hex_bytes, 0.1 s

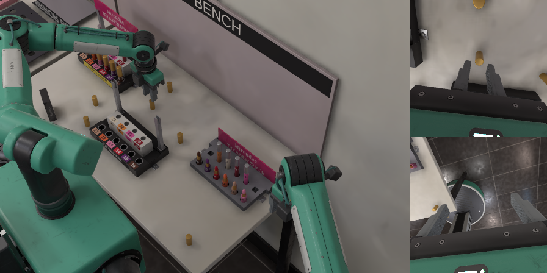R 167 1152 654, 0 100 0, 63 0 -78, 110. L -214 1366 1262, 0 100 0, 68 0 -73, 28. Camera 1434, -2 78 62, 100 3 0

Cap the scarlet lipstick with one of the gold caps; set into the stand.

800800800800800800000800800800800800800BF9
